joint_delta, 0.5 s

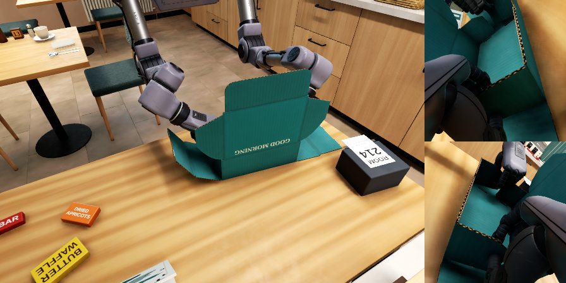R joints 24 -4 91 39 -94 -61, 552 -108 51, 8 15 -99, 29 94 17, 0, tips 15 33 109, 21 46 108, 5 46 67, -12 42 56, -28 39 51. L joints 28 -5 83 31 -89 -70, 583 128 27, 16 -2 -99, -26 96 -6, 2, tips 15 -32 108, 21 -48 106, 5 -49 65, -12 -43 55, -28 -40 49. Torso joints 438. Base. Camera 1101 -300 567, -71 25 -66, 36 93 -4

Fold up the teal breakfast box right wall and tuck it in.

R499502500504500499500t502518490i499488491m500499497r500501499l500500500 L502500482500500500510t500506501i501487503m500504507r500504509l500501509 B500500500
